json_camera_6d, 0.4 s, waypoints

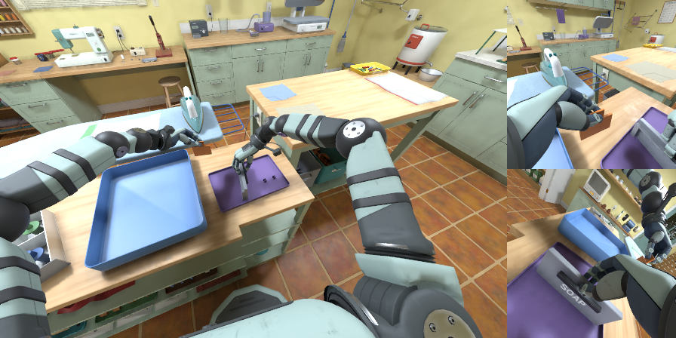R -41 7 663, -8 78 62, -96 10 -26, 9, tips 14 33 105, 19 55 106, 3 53 106, -8 34 55. L -206 -96 640, 74 36 57, 15 74 -66, 0, tips 13 -35 104, 18 -48 105, 3 -48 104, -8 -34 56. Base. Head -14 49. Camera 1406, 0 -65 -76
{"right": {"position": [-0.041, 0.007, 0.663], "rotation": [0.264, 0.615, -0.743, -0.961, 0.101, -0.258], "gripper": 0.009, "thumb": [0.014, 0.033, 0.105], "index": [0.019, 0.055, 0.106], "middle": [0.003, 0.053, 0.106], "ring": [-0.008, 0.034, 0.055]}, "left": {"position": [-0.206, -0.096, 0.640], "rotation": [0.659, -0.571, -0.490, 0.151, 0.738, -0.658], "gripper": 0.000, "thumb": [0.013, -0.035, 0.104], "index": [0.018, -0.048, 0.105], "middle": [0.003, -0.048, 0.104], "ring": [-0.008, -0.034, 0.056]}, "base": [0.000, 0.000, 0.000], "head": [-0.244, 0.856]}

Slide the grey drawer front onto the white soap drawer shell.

{"right": {"position": [-0.041, 0.002, 0.658], "rotation": [0.263, 0.615, -0.743, -0.961, 0.101, -0.257], "gripper": 0.000, "thumb": [0.012, 0.047, 0.100], "index": [0.018, 0.047, 0.104], "middle": [0.003, 0.048, 0.105], "ring": [-0.008, 0.034, 0.056]}, "left": {"position": [-0.206, -0.096, 0.639], "rotation": [0.659, -0.571, -0.490, 0.151, 0.738, -0.658], "gripper": 0.000, "thumb": [0.013, -0.045, 0.101], "index": [0.018, -0.042, 0.103], "middle": [0.003, -0.045, 0.102], "ring": [-0.008, -0.034, 0.056]}, "base": [0.000, 0.000, 0.000], "head": [-0.242, 0.855]}
